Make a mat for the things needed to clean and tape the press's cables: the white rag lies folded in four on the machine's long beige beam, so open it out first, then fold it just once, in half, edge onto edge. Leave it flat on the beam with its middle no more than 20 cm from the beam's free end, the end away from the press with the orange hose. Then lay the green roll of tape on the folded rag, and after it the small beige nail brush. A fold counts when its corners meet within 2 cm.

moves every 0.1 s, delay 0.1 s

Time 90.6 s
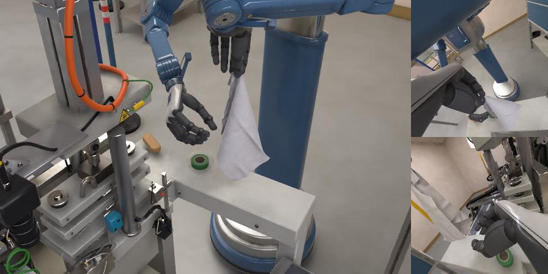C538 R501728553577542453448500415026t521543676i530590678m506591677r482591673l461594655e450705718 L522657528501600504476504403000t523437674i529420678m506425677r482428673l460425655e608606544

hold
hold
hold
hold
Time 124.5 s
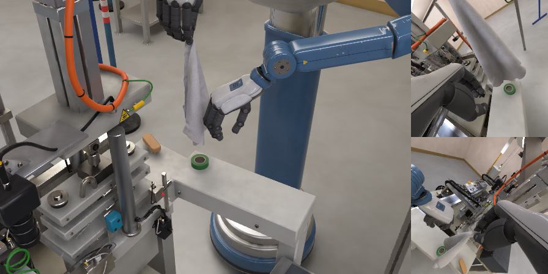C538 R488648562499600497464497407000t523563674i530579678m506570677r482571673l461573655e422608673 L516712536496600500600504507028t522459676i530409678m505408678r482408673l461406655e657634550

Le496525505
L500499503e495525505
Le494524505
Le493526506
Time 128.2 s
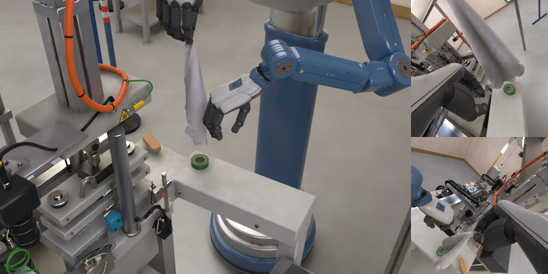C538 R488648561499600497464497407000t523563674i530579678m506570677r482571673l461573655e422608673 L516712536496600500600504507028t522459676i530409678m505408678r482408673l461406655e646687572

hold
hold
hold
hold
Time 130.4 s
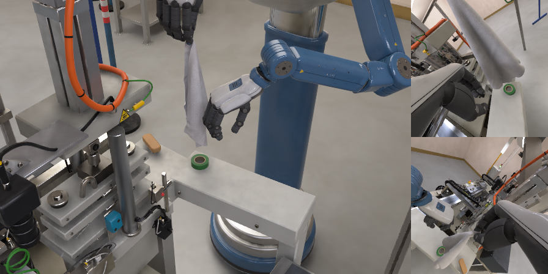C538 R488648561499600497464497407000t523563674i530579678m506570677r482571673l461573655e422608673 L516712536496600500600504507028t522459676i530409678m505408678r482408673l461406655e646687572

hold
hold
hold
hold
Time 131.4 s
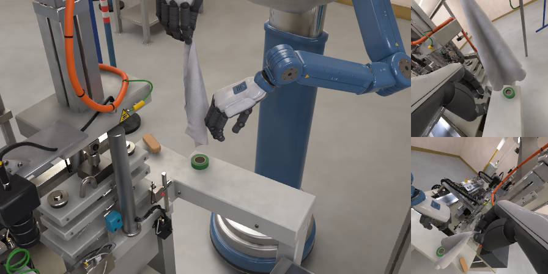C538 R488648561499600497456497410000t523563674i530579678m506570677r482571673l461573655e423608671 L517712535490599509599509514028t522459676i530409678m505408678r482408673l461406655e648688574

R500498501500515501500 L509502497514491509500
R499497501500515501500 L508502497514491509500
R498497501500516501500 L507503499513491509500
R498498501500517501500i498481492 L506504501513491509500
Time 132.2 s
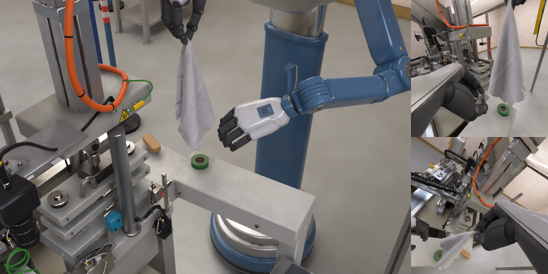C538 R487648560498600498420497440000t523563674i529580678m506569677r482570673l461573655e432600661 L521714535458582539586522545028t522459676i530409678m505408678r482408673l461406655e658698587

R499497500500519501500e522464486 L501506505514491508500
R499497501501519501500e524464486 L500506505513492509500
R498497501501520500500e526466486 L499506506513492509500
R498496500500520500500e528467487 L499506507513491509500
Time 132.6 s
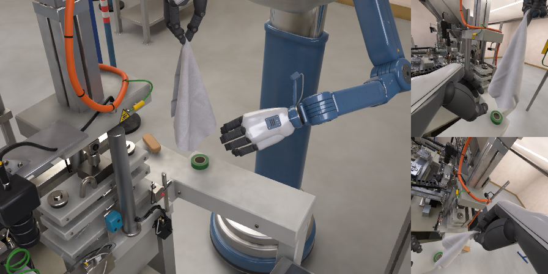C538 R487647560497600499406497465000t523563674i529580678m506569677r482570673l461573655e440585656 L521716536443567548577523560028t522459676i530409678m505408678r482408673l461406655e659704596

R498496500500520501500e530468487 L499506506513491509500
R499496501501519501500e532470487 L499505507513491509500
R499497501501519501500e533473487 L499505506513491509500
R499497500500519500500e530482486 L499506507513491509500
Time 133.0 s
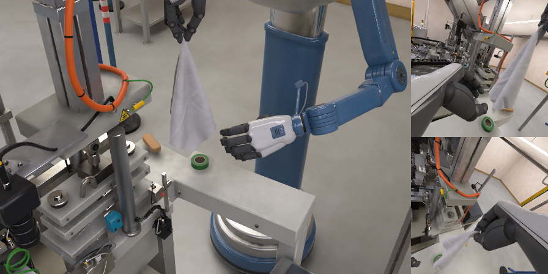C538 R487647559497600500400497493000t523563674i529580678m506569676r482570673l461573655e451571652 L520718538429549551566519573028t522459676i530409678m505408678r482408673l461406655e658711607

R499496500500519500500e527489486 L499505507514491509500
R498497501500518501500e526493485 L498507508514491508500
R498498501501517501500t502526488e523498485 L498506507513491509500
R498497501500517500500e521501485 L498506507513491509500
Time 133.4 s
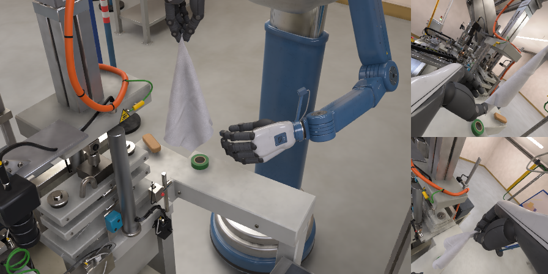C538 R486646558497600500402497521000t523564674i529580678m506569677r482570673l461573655e461564648 L519720540418529549553511584028t522459676i530409678m505408678r482408673l461406655e656718619

R499498501500516500500e514511486 L498506508513491509500
R500498501500515500500e507522485 L498505508512492508500
R499499501501514500500e503528484 L498502506508495505500
R498499501500514500500 L499500503
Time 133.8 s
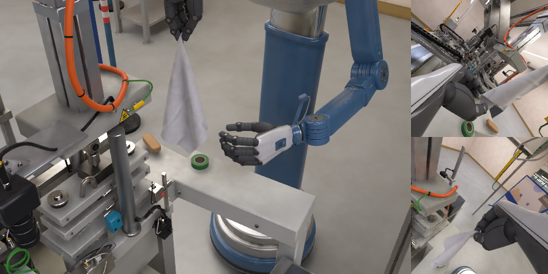C538 R486646558497600501410497543000t523564674i529581678m506569677r482570673l461573655e466566644 L518722542410510542542501591028t522459676i530409678m505408678r482408673l461406655e653723631

R499500501500513500500e511510489
R500500501500511500500
Re510501494
R500498503500502500500
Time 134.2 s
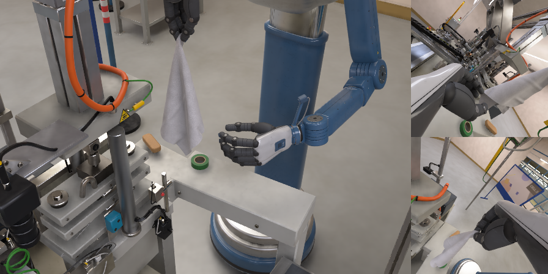C538 R486646557498600502419497559000t524564674i529581678m506569677r482570673l461573655e468571641 L518722542409509541541500591028t522459676i530409678m505408678r482408673l461406655e652724633

hold
hold
hold
R499499502
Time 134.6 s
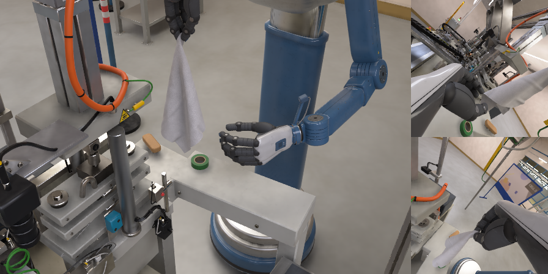C538 R486646557497600502419497559000t524564674i529581678m506569677r482570673l461573655e468570641 L518722542409509541542500591028t522459676i530409678m505408678r482408673l461406655e652723633

R499499501
R499500502
hold
R500499503
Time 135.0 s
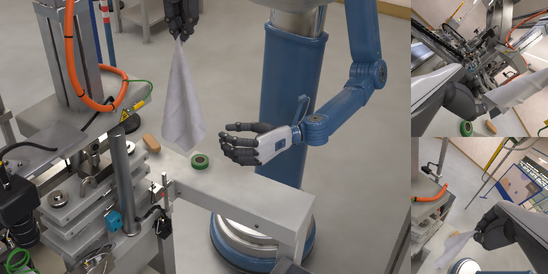C538 R485646557498600502419497559000t524564674i529581678m506569677r482570673l461573655e469570640 L518722542409509541542500591028t522459676i530409678m505408678r482408673l461406655e652723633

hold
hold
hold
hold
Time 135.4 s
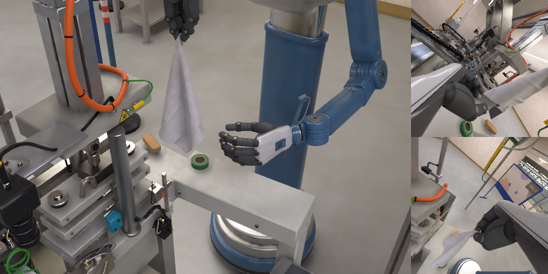C538 R485646557497600502419497559000t524564674i529581678m506569677r482570673l461573655e468570641 L518722542409509541542500591028t522459676i530409678m505408678r482408673l461406655e652723633

hold
hold
hold
hold
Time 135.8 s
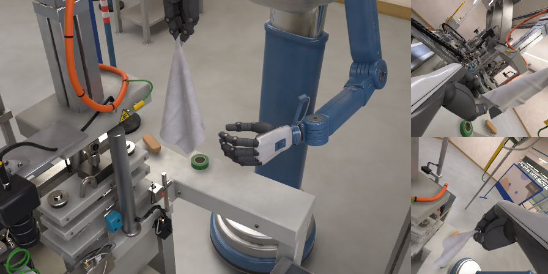C538 R485646557497600502419497559000t524564674i529581678m506569677r482570673l461573655e468570640 L518722542409509541542500591028t522459676i530409678m505408678r482408673l461406655e652723633

hold
hold
hold
hold
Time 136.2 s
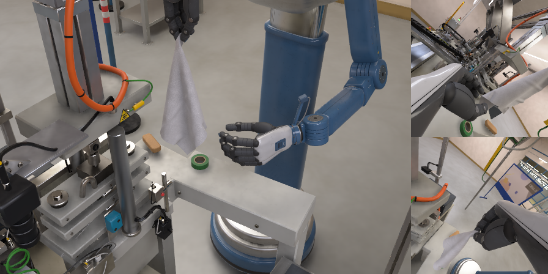C538 R485646557497600502419497559000t524564674i529581678m506569677r482570673l461573655e468570640 L518722542409509541542500591028t522459676i530409678m505408678r482408673l461406655e652723633

hold
hold
hold
hold
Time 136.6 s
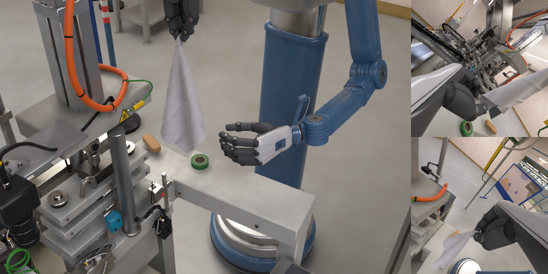C538 R485646557497600502419497559000t524564674i529581678m506569677r482570673l461573655e468570640 L518722542409509541542500591028t522459676i530409678m505408678r482408673l461406655e652723633

hold
hold
hold
hold
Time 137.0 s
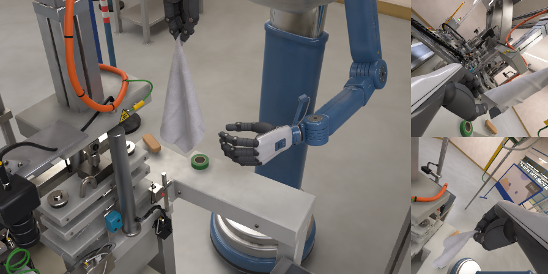C538 R485646557497600502419497559000t524564674i529581678m506569677r482570673l461573655e468570640 L518722542409509541542500591028t522459676i530409678m505408678r482408673l461406655e652723633

hold
hold
hold
hold
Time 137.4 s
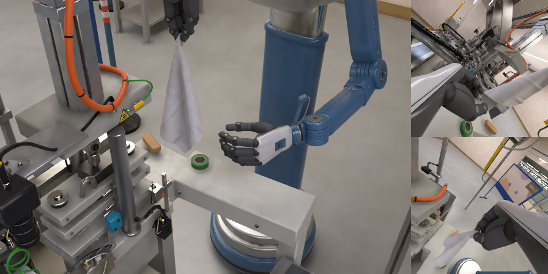C538 R485646557497600502419497559000t524564674i529581678m506569677r482570673l461573655e468570640 L518722542409509541542500591028t522459676i530409678m505408678r482408673l461406655e652723633

hold
hold
hold
hold
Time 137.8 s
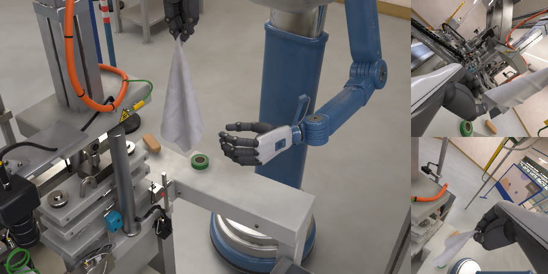C538 R485646557497600502419497559000t524564674i529581678m506569677r482570673l461573655e468570640 L518722542409509541542500591028t522459676i530409678m505408678r482408673l461406655e652723633

hold
hold
hold
hold
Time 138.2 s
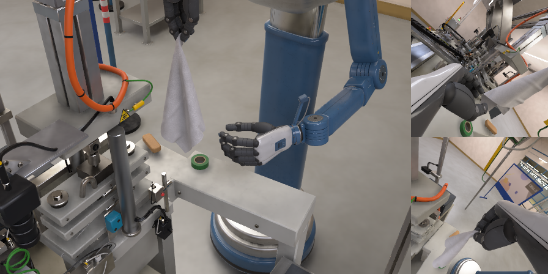C538 R485646557497600502419497559000t524564674i529581678m506569677r482570673l461573655e468570640 L518722542409509541542500591028t522459676i530409678m505408678r482408673l461406655e652723633

hold
hold
hold
hold
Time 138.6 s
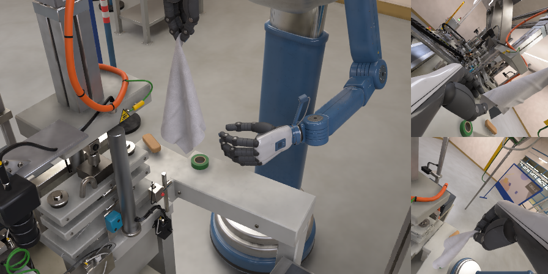C538 R485646557497600502419497559000t524564674i529581678m506569677r482570673l461573655e468570640 L518722542409509541542500591028t522459676i530409678m505408678r482408673l461406655e652723633

hold
hold
hold
hold
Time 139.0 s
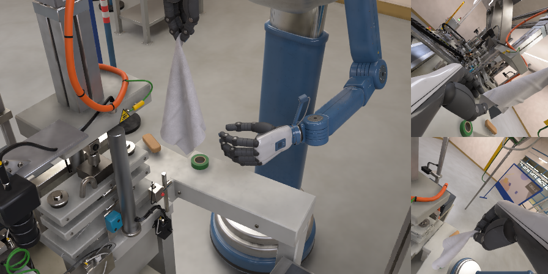C538 R485646557497600502419497559000t524564674i529581678m506569677r482570673l461573655e468570640 L518722542409509541542500591028t522459676i530409678m505408678r482408673l461406655e652723633

hold
hold
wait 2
L498508511502497507500m500501500r500501500
L495517519504494514500t500499500
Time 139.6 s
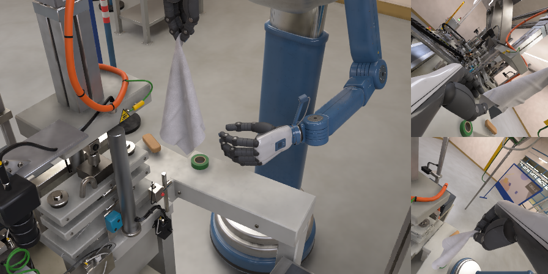C538 R485646557497600502419497559000t524564674i529581678m506569677r482570673l461573655e468570640 L518722542409509541542500591028t522459676i530409678m505408678r482408673l461406655e652723633

L491522525505492518500t500495499i500502499m500502499e458517550
L487517524505492518500t500501500i500499500m501500500r500501500l500501500e461511540
L482514522505492518500t500498500i500501500m500501500e462507531
L478510517506492518500t500501501i500499501e453505529
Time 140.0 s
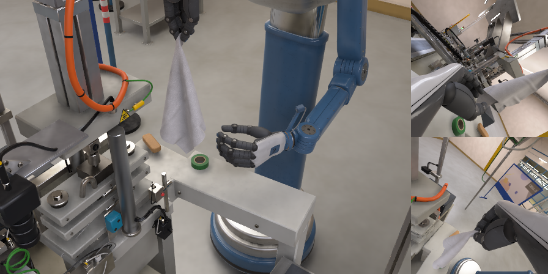C538 R485646557497600502419497559000t524564674i529581678m506569677r482570673l461573655e468570641 L515728549406487532532503595025t522456676i530410677m506410677r482409673l461406655e639729651

L475506514506492518500m499500500e445503527
L473502513506492517500t500494498i500503499m500502499e447501521
L472500513505492517500t499500500i500501500m501500500e453498513
L474499512505493516500t500501500e459497507
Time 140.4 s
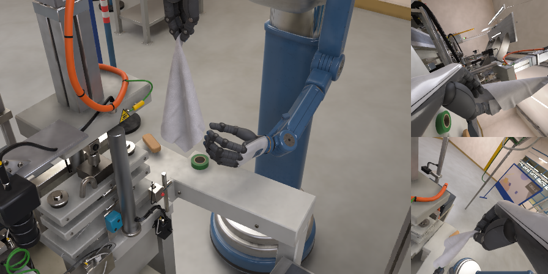C538 R485646557498600502419497559000t524564674i529581678m506569677r482570673l461573655e469570640 L506730554410461519520502598024t522456676i530410678m505410678r482409673l461407655e619731664

L483499509503496510500m500499501e473498501
L494499505502498504500e489499498
Le497500495
hold
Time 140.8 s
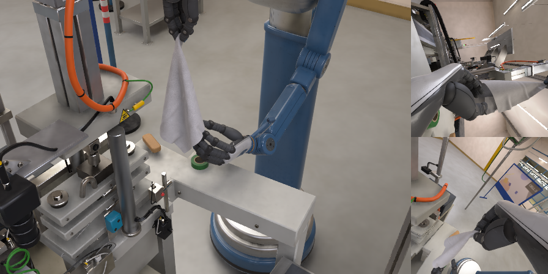C538 R485646557498600502419497559000t524564674i529581678m506569677r482570673l461573655e469570640 L499729556416447511513500599025t522457676i530410678m506410678r482409673l461407655e609730667

L501499501
hold
hold
hold
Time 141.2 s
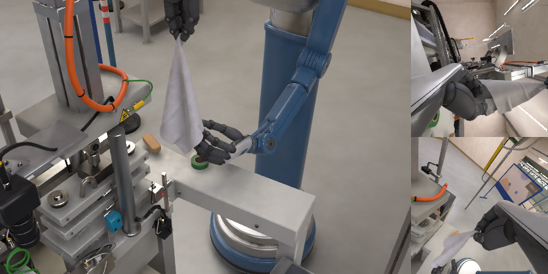C538 R486646557497600502419497559000t524564674i529581678m506569677r482570673l461573655e469570640 L499729556416447511513500599025t522457676i530410678m506410678r482409673l461407655e609730667

hold
hold
hold
hold
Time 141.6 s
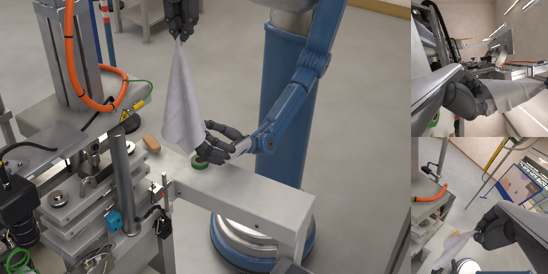C538 R485646557497600502419497559000t524564674i529581678m506569677r482570673l461573655e469570640 L499729556416447511513500599025t522457676i530410678m506410678r482409673l461407655e609730667

hold
hold
hold
hold
L494495502e499501491
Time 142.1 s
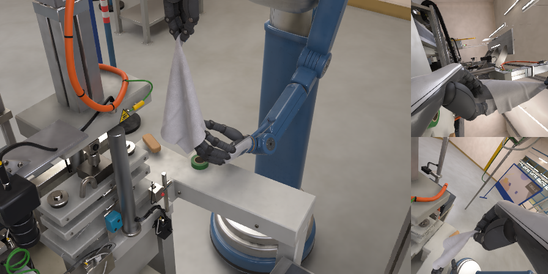C538 R485646557497600502419497559000t524564674i529581678m506569677r482570673l461573655e469570640 L499729556416447511513500599025t522457676i530410678m506410678r482409673l461407655e609730667

L487492503e501501487
L484490503e501501485
L485490503e500500486
L487491503e499500488
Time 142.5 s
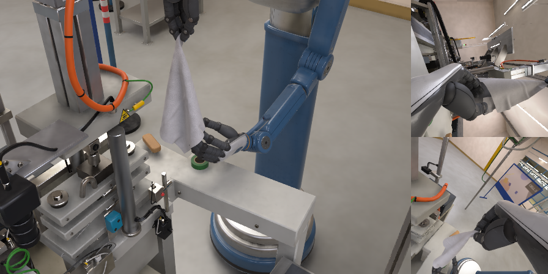C538 R485646557497600502419497559000t524564674i529581678m506569677r482570673l461573655e469570640 L494727557416447511513500599025t522457676i530410678m506410678r482409673l461407655e610730664

L489492503e499500489
L491494503e498501491
L492493504e498500491
Le497500493
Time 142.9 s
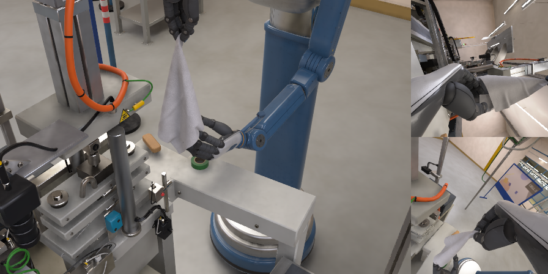C538 R485646557497600502419497559000t524564674i529581678m506569677r482570673l461573655e469570640 L490724557416447511513500599025t522457676i530410678m506410678r482409673l461407655e611730662

hold
hold
hold
hold
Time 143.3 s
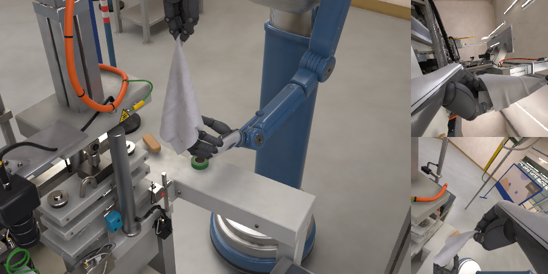C538 R485646557497600502419497559000t524564674i529581678m506569677r482570673l461573655e469570640 L489723557416447511513500599025t522457676i530410678m506410678r482409673l461407655e611730661

hold
hold
L501499501
hold
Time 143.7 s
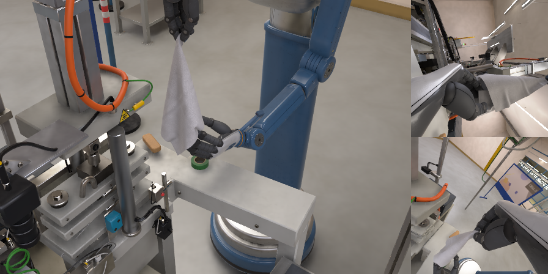C538 R485646557497600502419497559000t524564674i529581678m506569677r482570673l461573655e469570640 L489723557416447511513500599025t522457676i530410678m506410678r482409673l461407655e611730661

hold
hold
hold
hold
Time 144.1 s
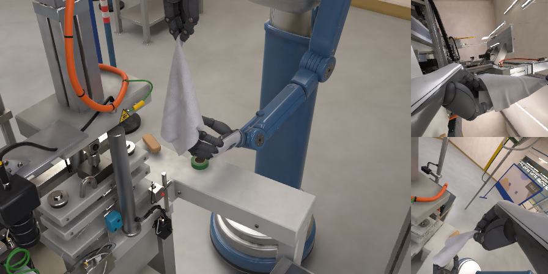C538 R485646557497600502419497559000t524564674i529581678m506569677r482570673l461573655e469570640 L489723557416447511513500599025t522457676i530410678m506410678r482409673l461407655e611730661

hold
hold
hold
hold
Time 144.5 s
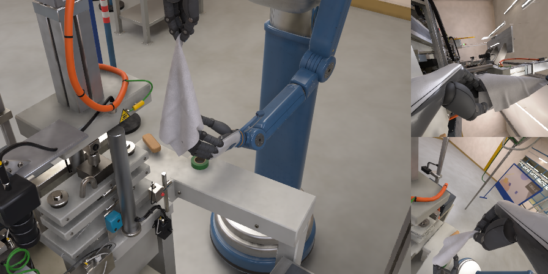C538 R485646557497600502419497559000t524564674i529581678m506569677r482570673l461573655e469570640 L489723557416447511513500599025t522457676i530410678m506410678r482409673l461407655e611730661

hold
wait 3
L501498502t500498500i500504500m500504500r500503500l500503500
Lt500497499i500502499m500502499r500506500l500506500e503500491
L502499502t501487497i500507498m500504499r500506500l500506500
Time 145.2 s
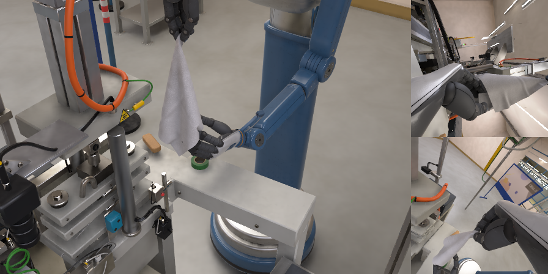C538 R485646557497600502419497559000t524564674i529581678m506569677r482570673l461573655e469570640 L489723557416447511513500599024t522456676i530411678m506411678r482410673l461407655e611730661

Lt500499500i500502500m500503500r500502500l500501500
L501499502t499500501i500502501m500504500r500501500l500501500e501501492
Lt499502502i500501501m500504500r500503500l500503500e501500491
Li500504500m500504500r500504500l500505500
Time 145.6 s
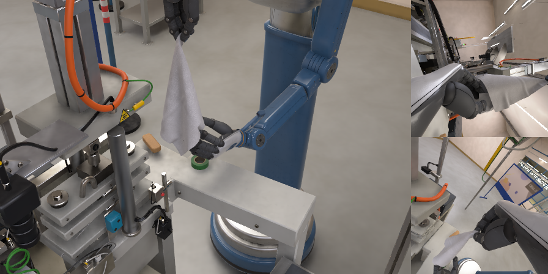C538 R485646557497600502419497559000t524564674i529581678m506569677r482570673l461573655e469570640 L490723557416447511513500599015t522452676i530415678m506415678r482415673l461412655e614730660

Lt500496500i500504500
Lt500497499i500502499m500501500r500503500l500503500
Lt501489497i500505498m500502499r500505500l500504500
Lt500499500i500501500m500501500r500500499l500499500
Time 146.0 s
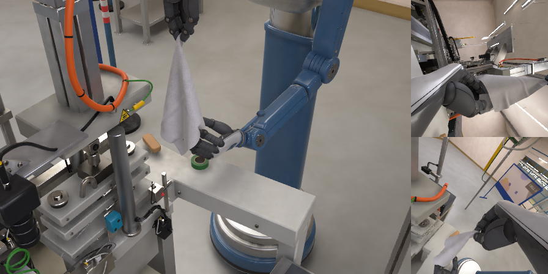C538 R485646557497600502419497559000t524564674i529581678m506569677r482570673l461573655e469570640 L490723557416447511513500599008t521449676i529419678m506419678r482419673l461417655e615730659

Lt500498500i500501500m500501500r500502500l500501500
Lt500493498i500504499m500502499r500502500l500502500
Lt502482494i500510497m500506498r500504500l500504500
Lt503472488i499515494m500508496l500503500
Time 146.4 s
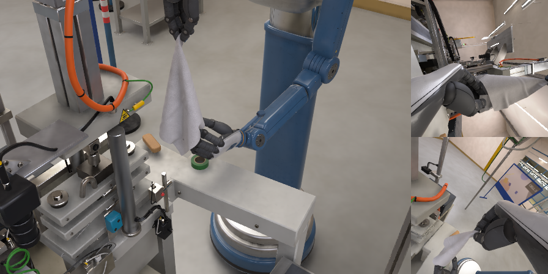C538 R485646557497600502419497559000t524564674i529581678m506569677r482570673l461573655e469570640 L490723557416447511513500599001t522444675i530422677m506421677r482422673l461419655e615730659

Lt503474488i499515494m500507497l500502500
Lt503475489i498516494m501506498r500501500l500502500
hold
Li499517493r500502500
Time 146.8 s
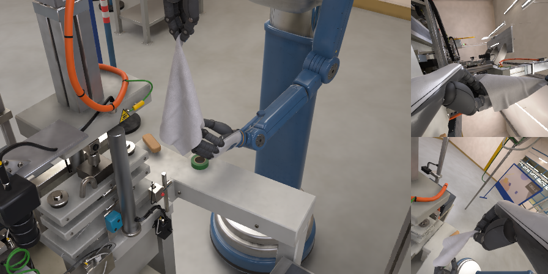C538 R485646557497600502419497559000t524564674i529581678m506569677r482570673l461573655e469570640 L490723557416447511513500599000t521439674i530422677m506425676r482425672l461422655e615730659

Lt504475489i499518493m500506498l500501500
Li499518493
Ll500501500
Lt504474488r500501500l500501500
